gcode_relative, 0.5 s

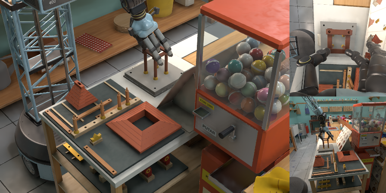R 658 94 1017, 1 27 -96, 100 -3 1, 45, tips 0 -35 176, 30 95 176, 0 33 178, -30 99 175. Camera 1872 -1013 2041, -59 52 -62, 68 74 -2

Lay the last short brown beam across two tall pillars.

G91 G1 X0.0 Y0.1 Z2.7 A0.0 B0.0 C0.0 S54.8
M100 (thumb) 0.0 -15.9 2.8
M100 (index) 0.0 27.8 -17.9
M100 (middle) 0.0 20.3 4.2
M100 (ring) 0.0 22.7 -16.1
